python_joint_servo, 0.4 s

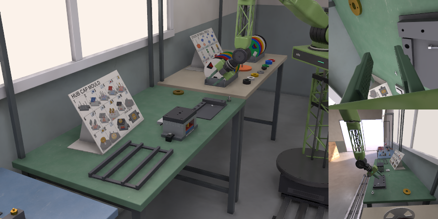R joints -8 52 126 55 -43 90, 806 -32 137, 49 -49 -72, -48 53 -70, 39. Torso joints 816. Base. Camera 1748 1818 788, -31 -88 -37, -94 34 -2
arm.servo_j([-0.139, 0.902, 2.204, 0.953, -0.752, 1.564])
arm.gripper.move(0.039)
torso.move(0.816)
base.move(0.000, 0.000, 0.000)

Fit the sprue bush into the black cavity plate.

arm.servo_j([-0.019, 0.847, 2.251, 0.446, -0.454, 1.683])
arm.gripper.move(0.040)
